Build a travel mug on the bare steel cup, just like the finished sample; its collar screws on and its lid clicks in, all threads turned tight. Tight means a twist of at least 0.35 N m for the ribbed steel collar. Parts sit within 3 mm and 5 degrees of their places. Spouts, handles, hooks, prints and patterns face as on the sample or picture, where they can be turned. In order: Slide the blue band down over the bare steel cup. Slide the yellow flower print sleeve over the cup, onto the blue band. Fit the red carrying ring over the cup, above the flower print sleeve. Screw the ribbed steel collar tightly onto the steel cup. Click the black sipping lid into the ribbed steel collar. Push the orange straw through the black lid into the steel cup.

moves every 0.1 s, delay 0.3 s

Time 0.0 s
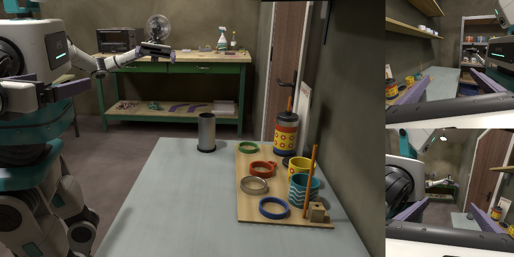C522 R424536409523507597597503477128e356581361 L463541529511507401402483488128e385562595

hold
R500503500 L500503500
R500510500e500509500 L500509500e500509500
R500516500e501517499 L500516500e500517500
R500517500e501519498 L500517500e501519500
R500512500e501514499 L500512500e501514500
R500505500e500506499
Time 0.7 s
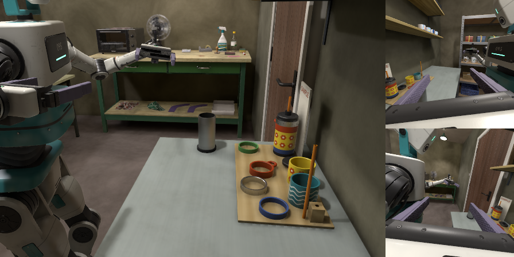C522 R424539409523507597597503477128e355583362 L463544529511507401402483488128e385563595

R500501500 L500501500
hold
hold
hold
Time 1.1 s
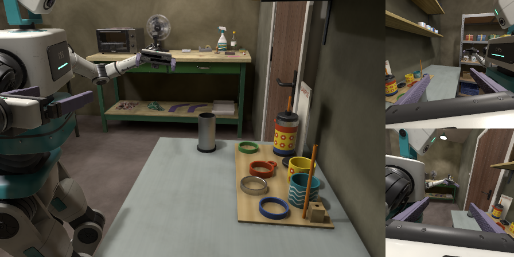C522 R425543409523507597597503477128e356589361 L463548529511507401402483488128e385570595

B500500502
B500500511
B500500526
L500500501 B500500542
R500500501 L499500501 B500500555
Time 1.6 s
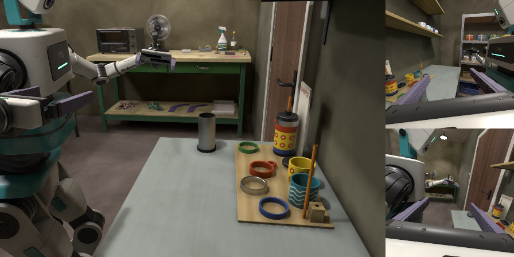C522 R425543409523507597597503477128e356588361 L463548529511507401402483488128e385569595

L499500501 B500500563
R500500501 B500500566
B500500562
L500500500 B500500554
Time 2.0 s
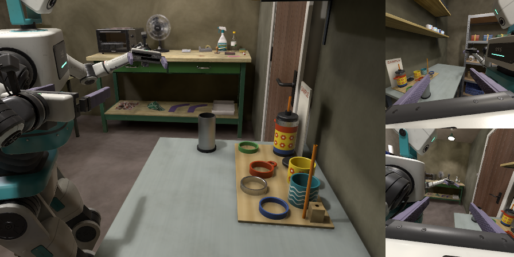C522 R432543419509507599600503491128e369588361 L453548543525507403405483474128e370569597

B500500541
B500500525
R500500499 L501500499
hold
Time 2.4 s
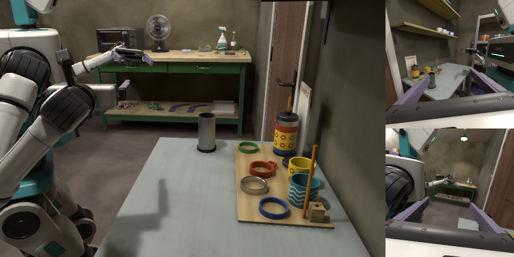C522 R439543432492507599600503508128e389588365 L439548557541507409411483459128e345569596

L501500499
hold
R500500500
hold
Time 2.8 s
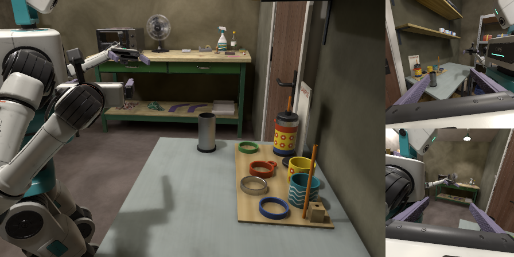C522 R441543435488507599599503512128e393588366 L436548560545507411412483455128e340569595

hold
R504502499499502501461 L504503497501500500467
R510505498499504501500 L510506492503499501500
R519509496498508502500 L518512485505498502500
R526513494496512503500 L526517478506497502500
R532517492495515504500 L532521474508496502500
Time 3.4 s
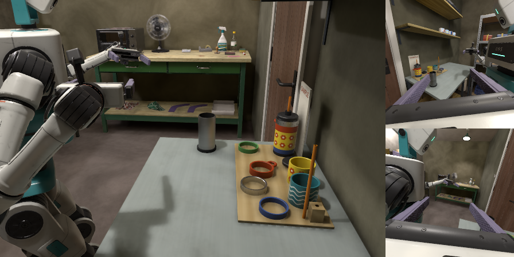C522 R441543435488508599599503511128e393588366 L436548560544507411412483455128e340570595

R536519491495517505500 L535523472509495503500
R536519490495518505500 L537523471510495503500
R535518490495518505500 L537524471510495503500
R535517490494517505500 L536524471510495503500
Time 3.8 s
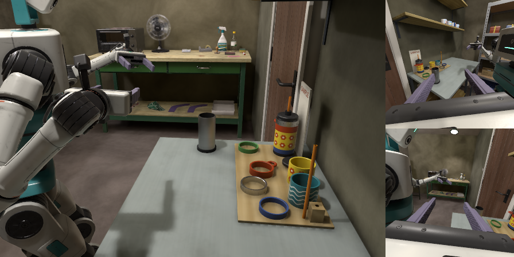C522 R452549432505513599599508494089e391588366 L447556551548517414415485450095e346571594

R534518490494517505500 L536524471510494503500
R533518490495518504500e491494497 L537524472510494503500
R532517490495518504500 L537524472510495503500
R532517490494518505500 L536524472510495503500
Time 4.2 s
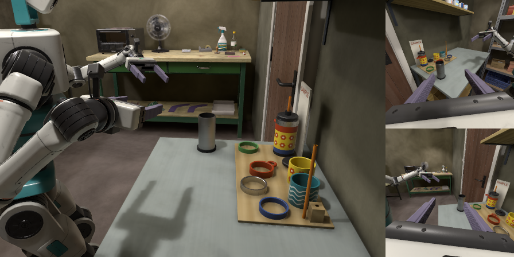C522 R466556428527520594594514470089e388587366 L461565539551530420418488443095e358572592

R532517489494518505500 L536524472509495503500
R531517489495518505500 L533521475509495503500
R531517489495518505500 L529518478508495503500
R530517488494517505500 L520513485506497502500
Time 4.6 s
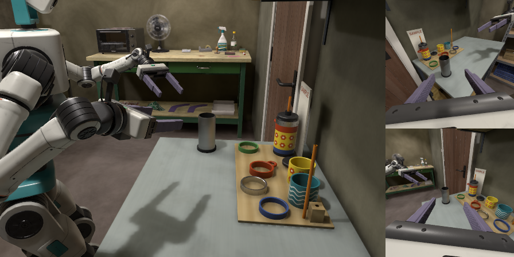C522 R483565424551532580580517442089e385584363 L479577525555545430424495436095e373571588

R530517488494517505500 L512509492503498501500
R530517489495518504500 L506504497
R530517488495518504500 L502502498
R530517487495517505500
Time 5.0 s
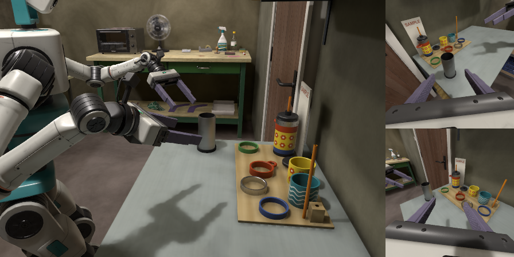C522 R497572418567543561560516422089e388580359 L492584515557555439427499431095e386569581

R530518487495518505500
R531518487494518505500
R531518486494518505500
R531519486495518505500
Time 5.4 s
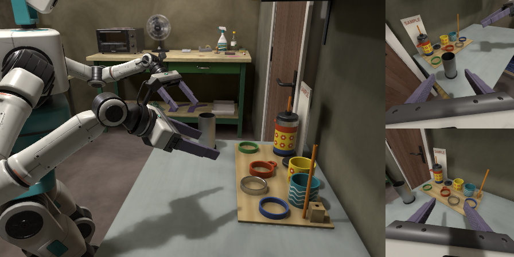C522 R510580413577552538537513408089e398577356 L493585514558556440428500430095e387569580

R531518486495517505500
R528516487495515504500
R524514489496513504500e535483503
R516510493497509503500e525486502
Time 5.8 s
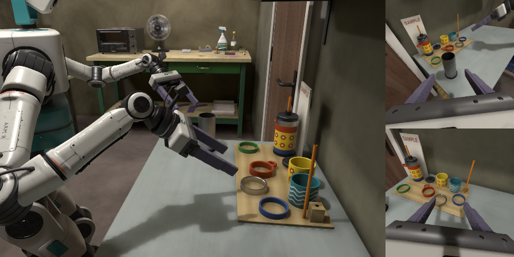C522 R522587408580559515513508401089e415575356 L493585514558556440428500430095e387569580

R509506496498505501500e514492502
R504503498
R502501499500501500500
hold
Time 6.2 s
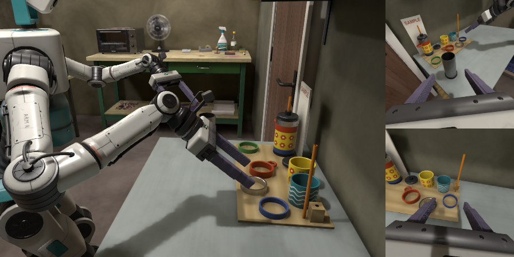C522 R535594403576564492490501401089e430568357 L493586514558556440428500430095e387569580

R500500501
hold
hold
hold
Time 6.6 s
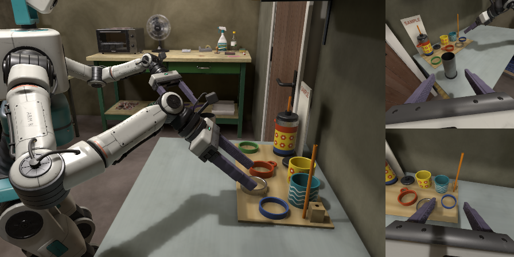C522 R536595402576564490487500401089e432567358 L493585514558556440428500430095e387569580

R505504499500498500500
R511508498500496500500
R520515497501493500500
R529520497500490499500
R530523497500491499500
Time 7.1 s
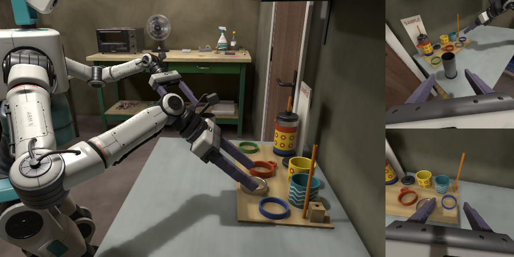C522 R537596402576564491489500401089e432568358 L493585514558556440428500430095e387569580

R525522497500493499500
R517517499500496499500
R509512500500498499500
R504507500
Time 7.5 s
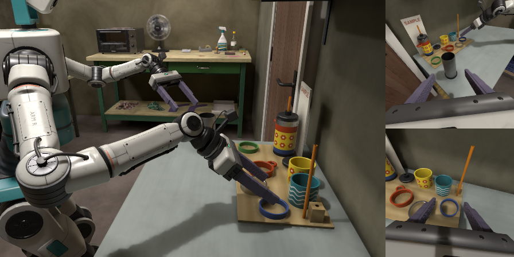C522 R548604401577564500500500400089e434567358 L493585514558556440428500430095e387569580

R502503500
hold
R500500500
hold
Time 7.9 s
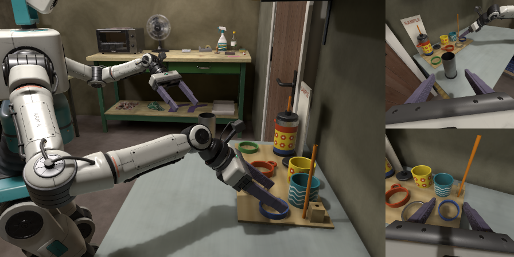C522 R553610400578563503504500400089e435569360 L493585514558556440428500430095e387569580

R500500500
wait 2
R500504500
R500509500
R500512499
R500514499
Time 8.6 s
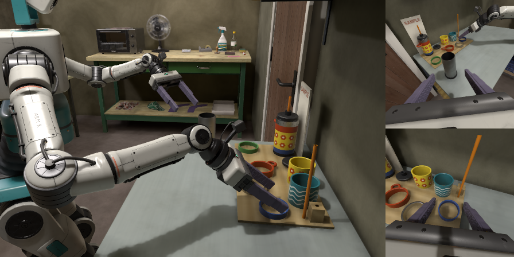C522 R553610401578563503504500400089e435569361 L493585514558556440428500430095e387569580

R500513500
R500509500
R500505500
hold
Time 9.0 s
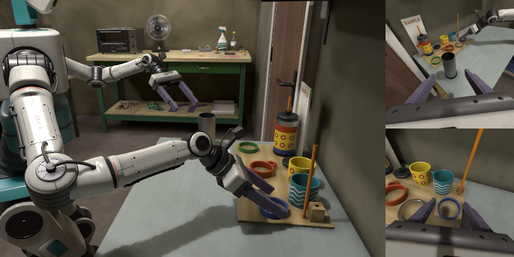C522 R553614400578563503504500400089e435572362 L493585514558556440428500430095e387569580

hold
hold
R500500500500500500482
hold
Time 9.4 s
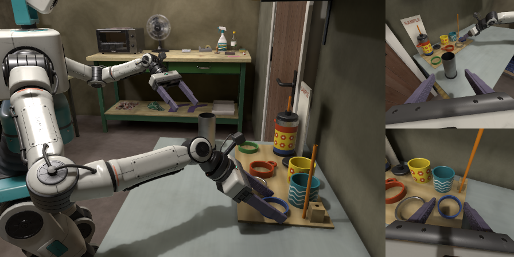C522 R553617400578563503504500400089e434573362 L493585514558556440428500430095e387569580

hold
hold
hold
hold
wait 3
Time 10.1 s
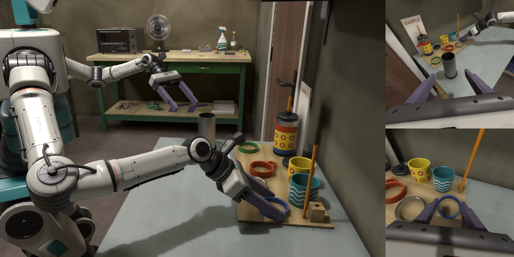C522 R553617400578563503504500400073e434573362 L493585514558556440428500430095e387569580

hold
hold
R500493500
R499486502
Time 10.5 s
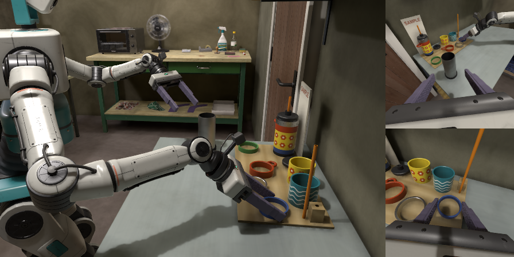C522 R553617400578563503504500400073e434573362 L493585514558556440428500430095e387569580

R495480513500497500500
R490477525500494500500
R485477537500491500500e505489496
R482479546500489500500e507491499
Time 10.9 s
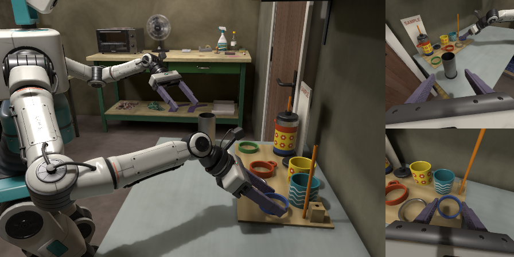C522 R552613401578563504505500400073e435572362 L493585514558556440428500430095e387569580

R481479550500489500500e508495502
R480480550500488500500
R480480550501488501500
R480480549501488501500
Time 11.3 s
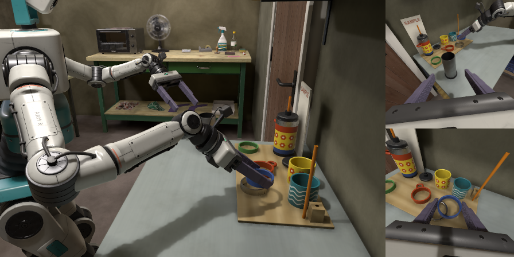C522 R546603419576563514519500402073e436568360 L493585514558556440428500430095e387570580

R480480550500488500500
R480480550500488500500
R480479550501488500500
R480480549501488500500
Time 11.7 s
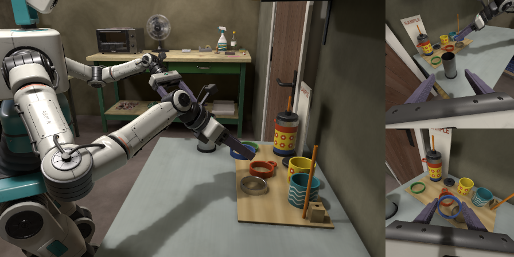C522 R538595438573563526534500406073e441568364 L493586514558556440428500430095e387569580

R480480549500488500500
R479482550500488500500
R479486552500488500500
R479492552501488500500
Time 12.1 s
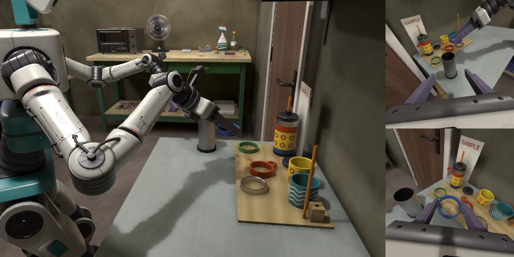C522 R528585463566563540552500414073e449571373 L493586514558556440428500430095e387569580

R480497548501489500500
R482500542500491500500
R488502529500494500500
R493504516501497500500
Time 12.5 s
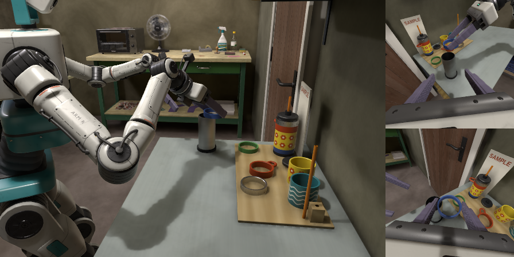C522 R518580485558563551566500425073e458575387 L493586514558556440428500430095e387569580

R497504506
R499502502
R500501501
hold
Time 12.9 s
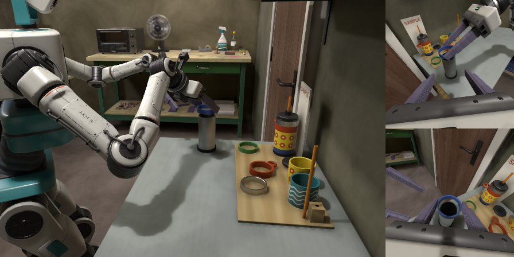C522 R514582496554563556572500430073e460577396 L493585514558556440428500430095e387569580

hold
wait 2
R500503499
R499507499
R499509499
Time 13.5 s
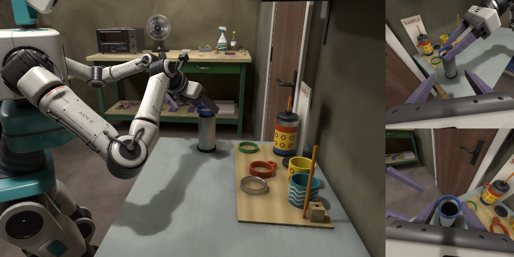C522 R514582497554563556572500430073e460578397 L493585514558556440428500430095e387569580

R500510500
R500514500
R500520500
R500528500
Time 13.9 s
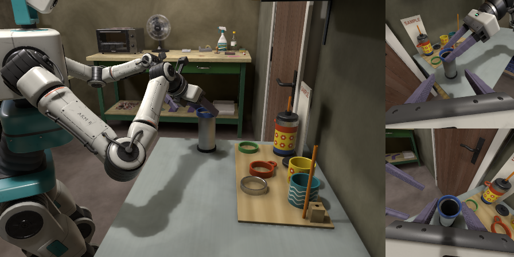C522 R513585496554563556572500430073e459579396 L493585514558556440428500430095e387569580

R500535500
R500539500
R499539500
R500535500
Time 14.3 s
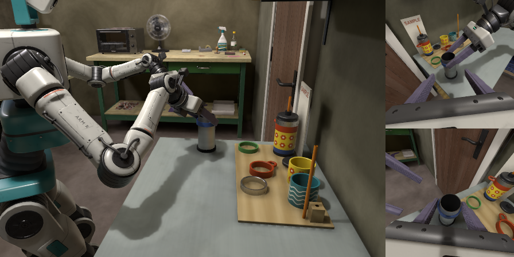C522 R513593496554563556572500430073e456582394 L493585514558556440428500430095e387569580

R500528500
R500519500
R500512500
hold
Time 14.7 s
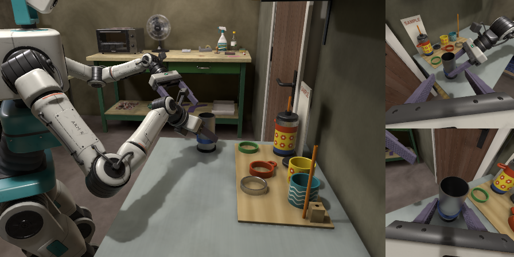C522 R513612496554563556572500430073e450587392 L493585514558556440428500430095e387569580

hold
hold
R500500500
R500500500500500500513
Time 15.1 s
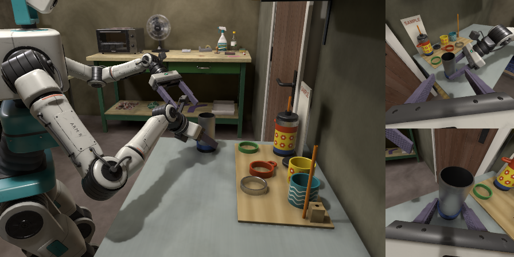C522 R513616496554563556572500430073e447588391 L493585514558556440428500430095e387569580

hold
hold
hold
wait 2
R497496497
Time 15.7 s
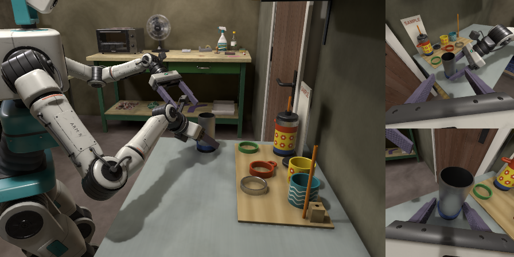C522 R513616496554563556572500430086e447588391 L493585514558556440428500430095e387569580

R493492493
R487486486
R483480481
R484477478500501500500
R489477475500503501500
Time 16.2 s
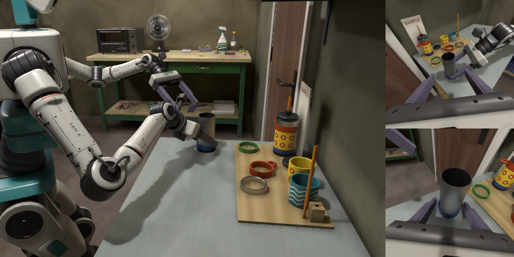C522 R512614495554563556572500430086e447588390 L493585514558556440428500430095e387569580

R502479470499508501500
R515482466499512501500 L500500500501500500500
R527485466500515501500e504489492
R534488466499517501500e507492499
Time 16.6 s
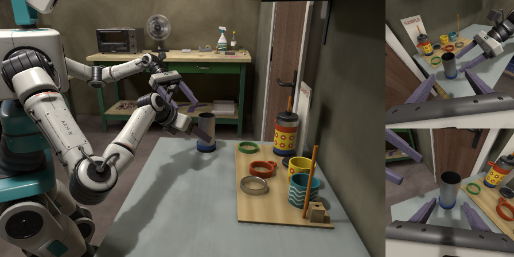C522 R506603484556563554569500428086e445583380 L493585514558556440428500430095e387569580

R538489467499518500500e507496504
R538490467499518500500
R539492469499518501500
R541494471500518501500
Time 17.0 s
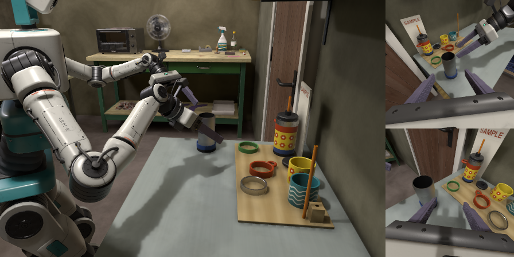C522 R516597470565564541553501415086e447578376 L493586514558556441428500430095e387569580

R542496473500518500500
R543497475499518500500
R544499478499518501500e520494522
R545501479500518501500e523483518
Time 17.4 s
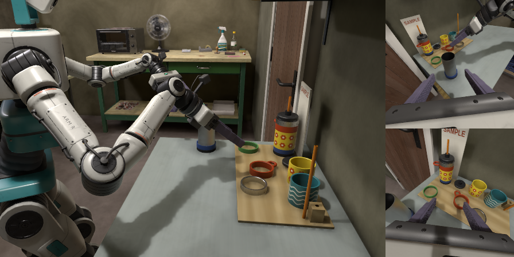C522 R536594455573565519525501403086e451577380 L493586514558556441428500430095e387569580

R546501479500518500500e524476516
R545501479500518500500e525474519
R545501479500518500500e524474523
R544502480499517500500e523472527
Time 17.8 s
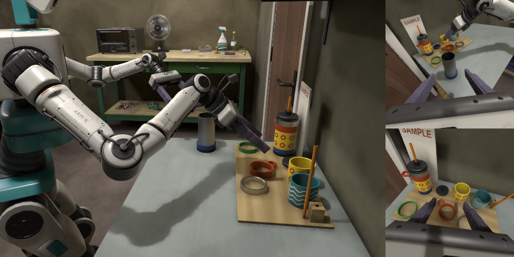C522 R555593445575567498497500400086e459574390 L493585514558556441428500430095e387569580

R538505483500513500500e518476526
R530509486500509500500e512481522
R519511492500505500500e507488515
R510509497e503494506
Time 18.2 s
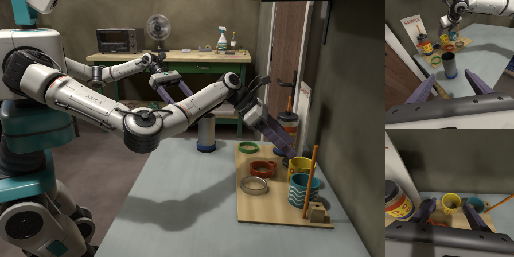C522 R572594437571567480473500404086e470562400 L493586514558556441428500430095e387569580

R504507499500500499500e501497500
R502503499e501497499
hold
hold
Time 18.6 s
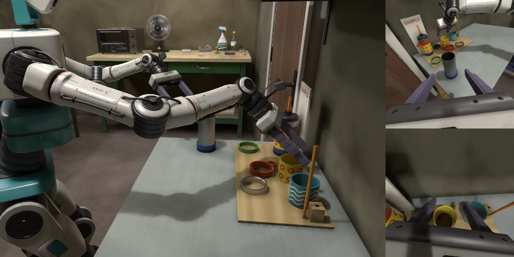C522 R582598433569567474464500407086e474557407 L493586514558556441428500430095e387569580

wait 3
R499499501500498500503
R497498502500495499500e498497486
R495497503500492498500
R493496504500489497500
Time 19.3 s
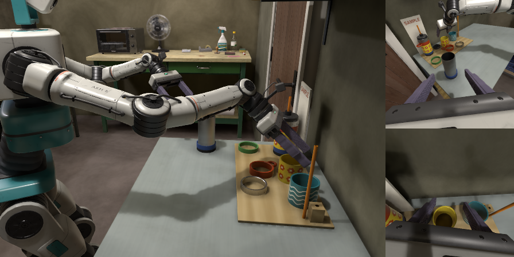C522 R582599432570567474465500407086e474556407 L493585514558556441428500430095e387569580

R490495506500485497500
R489494507500483497500e489495466
R488494507500483497500
R488495507499484497500
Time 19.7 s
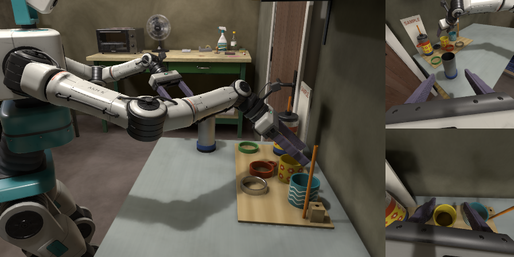C522 R580597434574565482476501403089e472555399 L493585514558556441428500431095e387569580

R494500506500487497500
R500506505500490498500
R503509503500494499500
R504508501
